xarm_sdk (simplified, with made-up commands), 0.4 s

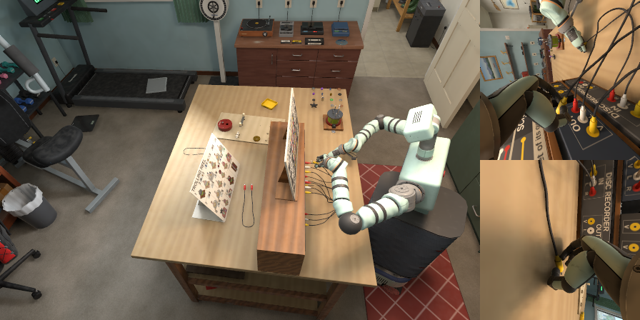R 537 -86 1, 47 -33 -82, 57 82 0, 10, tips 15 24 90, 14 56 92, 5 37 62. L 540 176 214, 69 10 -71, -15 99 -1, 3, tips 15 -28 91, 16 -48 92, 6 -38 53. Base. Camera 294 1190 1413, 39 -53 -76, -85 -53 -6
right.set_servo_cartesian([536.8, -85.6, 1.2, -179.9, 35.1, 145.5])
right.set_gripper_position(104)
right.move_thumb(14.5, 23.6, 90.5)
right.move_index(14.4, 55.7, 91.7)
right.move_middle(5.5, 36.5, 62.2)
left.set_servo_cartesian([540.1, 176.5, 214.3, -179.6, 44.6, -170.9])
left.set_gripper_position(28)
left.move_thumb(15.4, -27.8, 90.8)
left.move_index(15.8, -47.9, 92.0)
left.move_middle(5.7, -38.1, 52.8)
base.move(0.0, 0.0, 0.0)

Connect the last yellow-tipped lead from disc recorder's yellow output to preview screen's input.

right.set_servo_cartesian([536.6, -85.8, -0.2, -179.8, 35.0, 145.5])
right.set_gripper_position(42)
right.move_thumb(14.4, 27.7, 90.4)
right.move_index(14.4, 50.8, 91.7)
right.move_middle(5.5, 36.7, 61.9)
left.set_servo_cartesian([540.4, 176.6, 214.0, -179.6, 44.6, -170.9])
left.set_gripper_position(0)
left.move_thumb(15.6, -32.7, 88.8)
left.move_index(16.4, -43.7, 89.9)
left.move_middle(5.7, -38.2, 52.7)
base.move(0.1, 0.0, 0.0)
